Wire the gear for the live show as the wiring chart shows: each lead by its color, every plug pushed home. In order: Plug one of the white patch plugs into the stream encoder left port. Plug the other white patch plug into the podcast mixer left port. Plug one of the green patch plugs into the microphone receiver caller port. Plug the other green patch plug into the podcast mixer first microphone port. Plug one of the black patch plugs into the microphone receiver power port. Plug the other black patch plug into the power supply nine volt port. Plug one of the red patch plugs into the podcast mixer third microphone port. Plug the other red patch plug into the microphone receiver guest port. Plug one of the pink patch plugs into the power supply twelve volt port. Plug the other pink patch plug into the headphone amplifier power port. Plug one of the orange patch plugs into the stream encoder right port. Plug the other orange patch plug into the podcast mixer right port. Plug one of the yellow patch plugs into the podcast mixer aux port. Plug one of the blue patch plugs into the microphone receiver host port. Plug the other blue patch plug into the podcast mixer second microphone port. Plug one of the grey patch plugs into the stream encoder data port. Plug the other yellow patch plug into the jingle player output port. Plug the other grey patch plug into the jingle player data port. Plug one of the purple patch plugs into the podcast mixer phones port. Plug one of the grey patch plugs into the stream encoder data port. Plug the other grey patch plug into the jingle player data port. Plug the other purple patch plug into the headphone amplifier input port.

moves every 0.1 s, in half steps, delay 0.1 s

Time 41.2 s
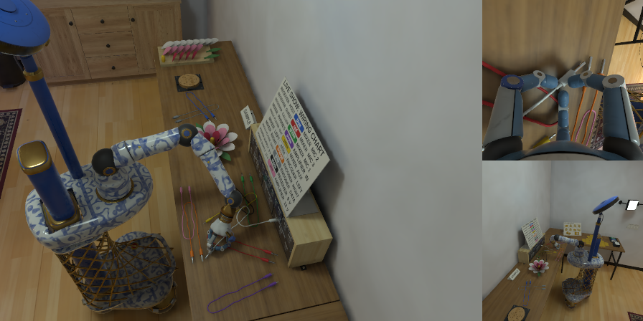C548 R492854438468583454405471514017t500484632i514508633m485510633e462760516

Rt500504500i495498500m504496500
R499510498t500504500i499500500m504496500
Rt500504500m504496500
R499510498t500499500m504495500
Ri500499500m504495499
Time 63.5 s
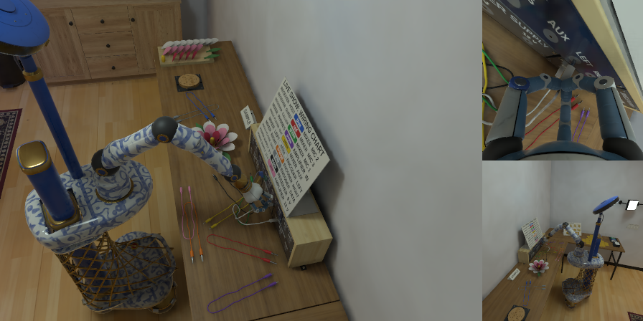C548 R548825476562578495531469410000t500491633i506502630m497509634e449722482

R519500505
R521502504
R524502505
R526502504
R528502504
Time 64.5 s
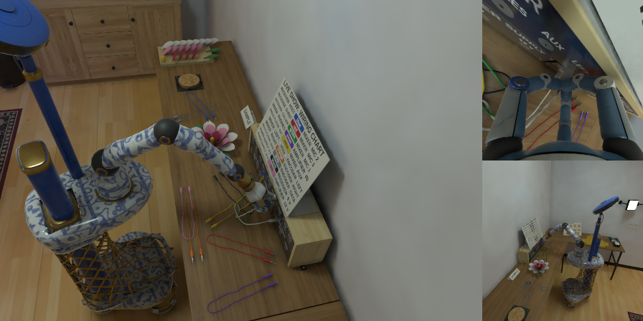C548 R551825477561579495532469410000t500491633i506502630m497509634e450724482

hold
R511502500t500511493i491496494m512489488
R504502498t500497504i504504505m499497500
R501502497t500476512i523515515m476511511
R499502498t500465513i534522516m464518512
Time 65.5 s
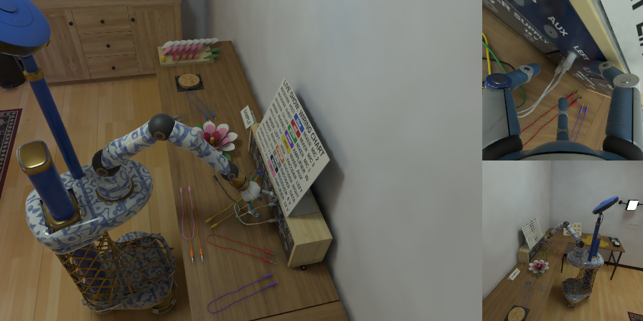C548 R541820474561579495532469410084t500453646i548529647m459524646e443715481

R425464482501500508500i494496500
R441470488501500508500i493496500
R459478491500500506500i495497500
R479490496500500504500
hold
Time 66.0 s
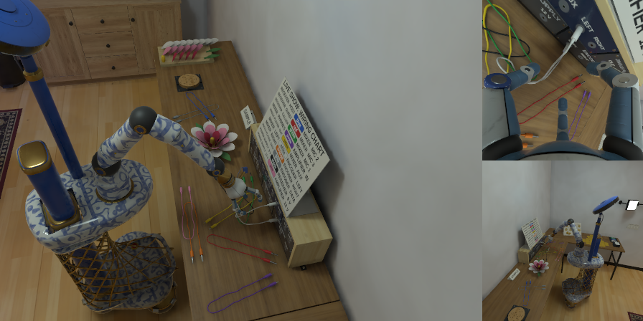C548 R528813471557582495533471410080t500452646i542524647m459524646e432707477

R500500500
hold
hold
hold
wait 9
B501496500
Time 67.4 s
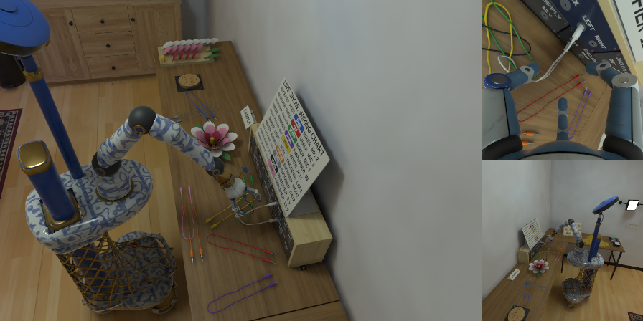C548 R528813471557582495533471410080t500452646i542524647m459524646e432707477

B506485500
B512470500
B517459500
B517457500
B515464500
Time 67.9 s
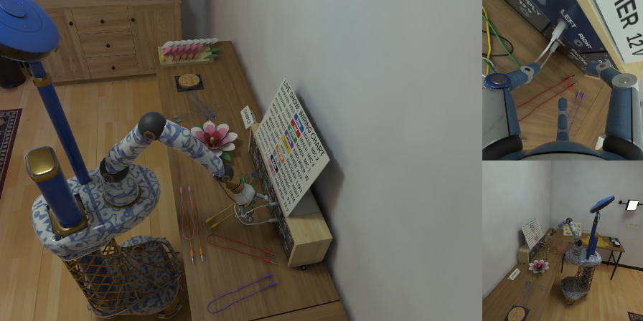C548 R542813461557582495533472410080t500452646i542524647m459524646e445707467

R496498502 B509477500
hold
hold
hold
hold
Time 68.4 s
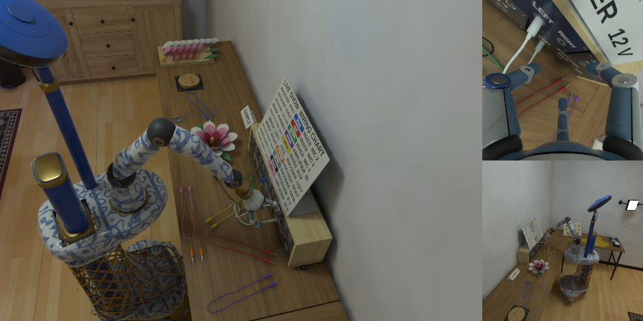C548 R546813457557582495533471410080t500452646i542524647m459524646e450707463

hold
hold
R497500508500494500500
R494500516500486500500
R489498524500476500500
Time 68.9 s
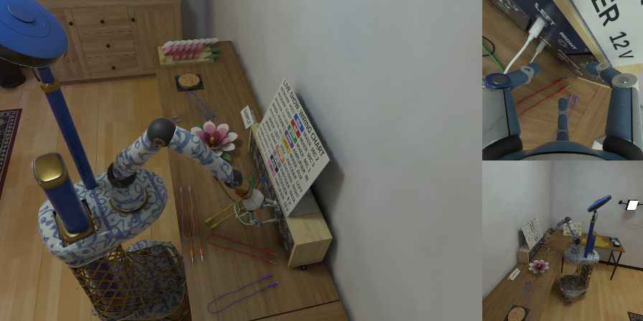C548 R545813459557582497537471412080t500452646i542524647m459524646e449706462

R485496532500470500500
R485496537500466500500
R485498541501464502500
R485500541501462502500
R482500540500462500500
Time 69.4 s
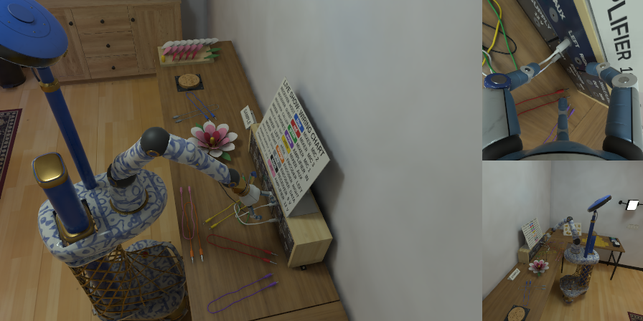C548 R541812469555583514562471427080t500452646i542524647m459524646e446708449

R484500539502462499500
R485500541503462501500
R489502541503462501500
R490506543500462500500
R490506543500462500500
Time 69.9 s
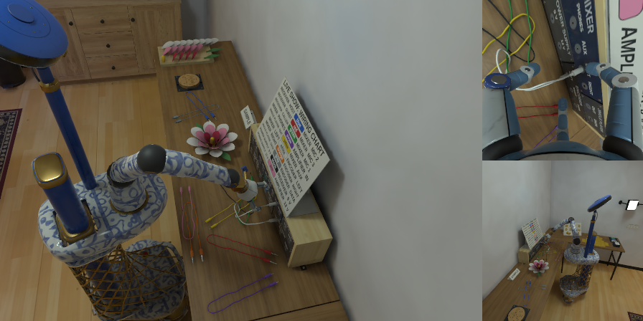C548 R537813481547583531583471452080t500452646i542524647m459524646e446714436

R492506542503462501500e517546452
R494508542503464501500e521550457
R494512542500464500500e524552464
R494512542500464500500e526550474
R493514544500462500500
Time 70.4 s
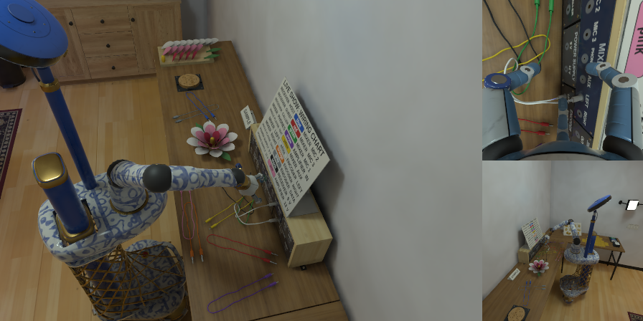C548 R535815492534583545594471482080t500452646i542524647m459524646e451726427

R493516544503462501500
R494518544501464502500
R494518542500464500500
R493520544500464500500
R492522542500464500500
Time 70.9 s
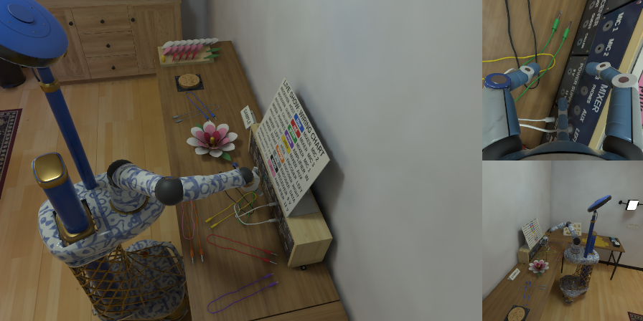C548 R533820504517583554595472514080t500452646i542524647m459524646e460739426

R494522542500464500500
R492522542500462500500
R492524542500464500500
R493528544500464500500e540552529
R494534548500464500500
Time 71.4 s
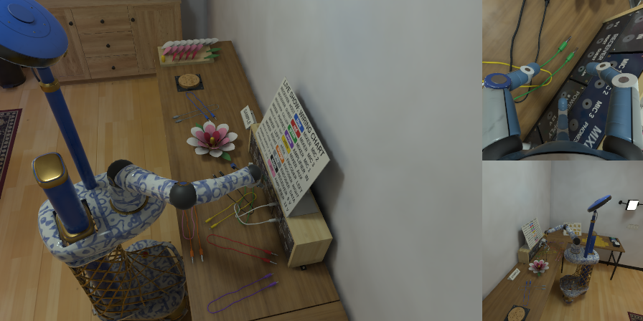C548 R530826515498583556585472545080t500452646i542524647m459524646e470751431

R491548551500472500500
R491558551500484500500
R493552540500492500500
R494536526
R496518512
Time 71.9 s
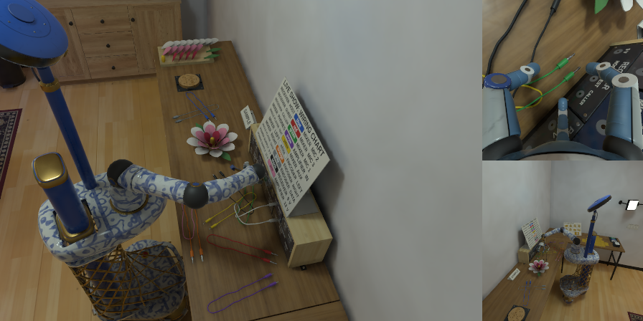C548 R528839526489582555577472557080t500452646i542524647m459524646e477761440

hold
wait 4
R502498499
hold
hold
hold
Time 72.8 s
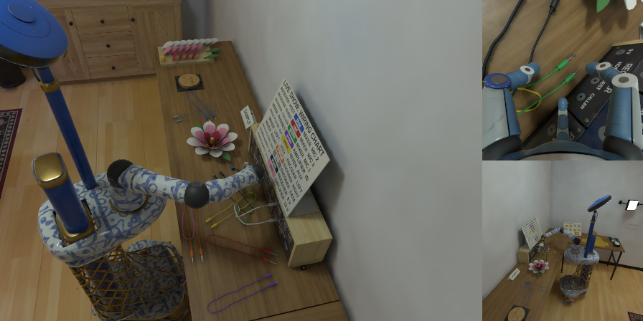C548 R528839527489583555577472557080t500452646i542524647m459524646e478761440

R497500508499506503500
R494500516499512507500
R490500524499516509500
R488500529499522513500
R484500535500526515500
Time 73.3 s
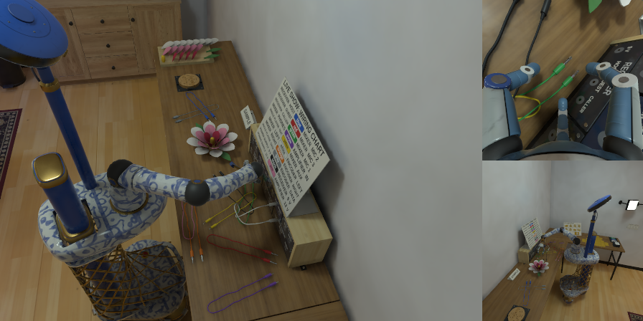C548 R526839531490582556585478548080t500452646i542524647m459524646e478759443

R486500539500528515500e505492517
R485504537500526515500
R487510531502522514500
R493518520502514510500
R498524510
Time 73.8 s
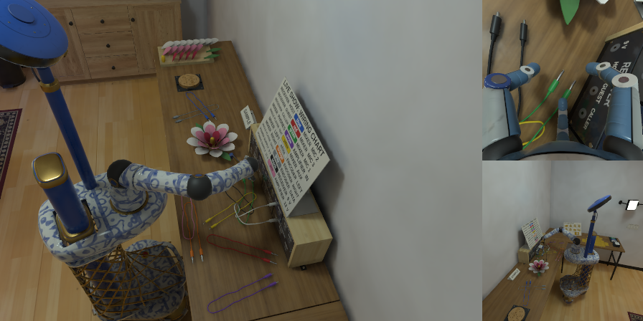C548 R523842540491581558595489529080t500452646i542524647m459524646e480758447

R499518503500502500500
hold
R499500498
hold
hold
R500504500
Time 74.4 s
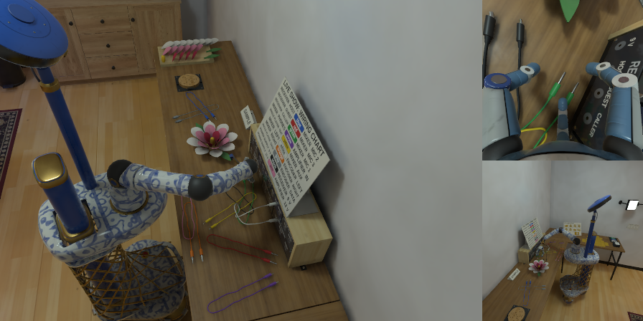C548 R523844540492581558595489528080t500452646i542524647m459524646e480759447

R500508500
R500512500
R500512500
R500512500
R500512500
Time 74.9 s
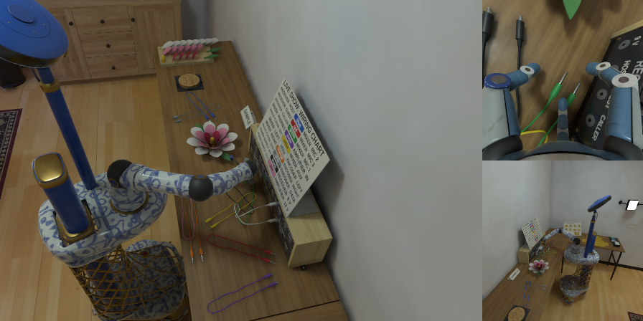C548 R523846540492581558595489528080t500452646i542524647m459524646e480760448

R500512500
R500510500
R500498500
Rm497500501
hold
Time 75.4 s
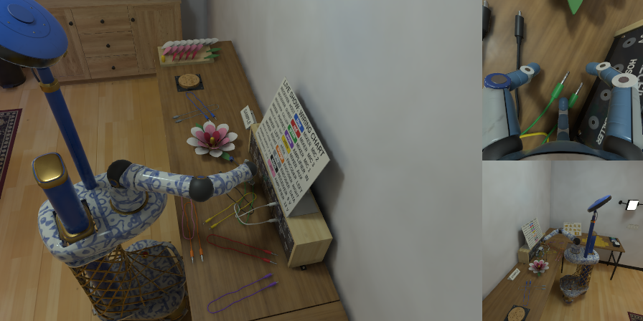C548 R523848540492581558595489528079t500452646i542524647m459524646e481761448

hold
hold
hold
R513500501
R526500504m499499501
R531500507501500502500
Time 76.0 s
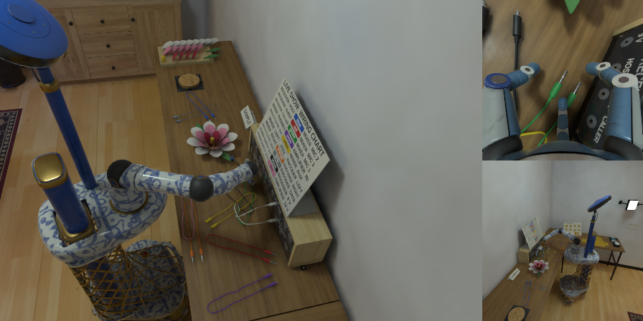C548 R526848540492581558595489528079t500452646i542524647m459523646e481762449

R526500506m498500501
R516500502
Rm497502500
hold
Rm496503500
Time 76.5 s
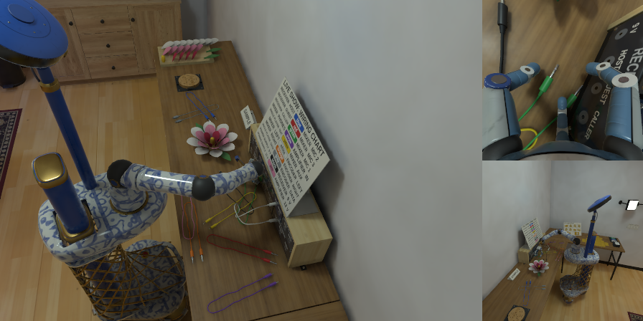C548 R529848541491581558595490528079t500452646i542524647m460523647e482764451

hold
R500498500501498497500t500503500i498498500m501500500
R498494494500490494500t500508495i493496495m507496493
R495490489500484489500t500511491i490494491m510494490
R493488483499480487500t500512488i489494488m510494488
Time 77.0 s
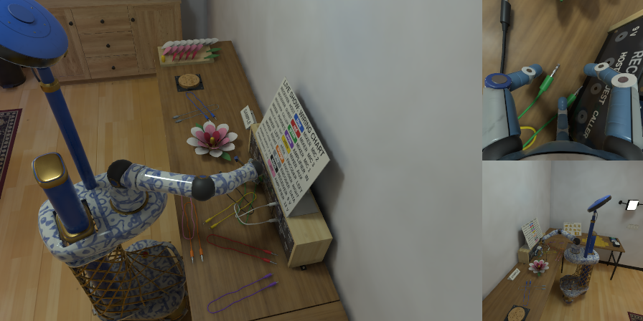C548 R529846540491581558593486534063t500460642i535520642m466519641e482763450

R493490483498480486500t500512491i489494491m510494492
R494496485499482487500i490494495m510494496
R495500487500482489500i491495498m509495498
R495504487500484489500t500502499
R495506489501486491500t500503499
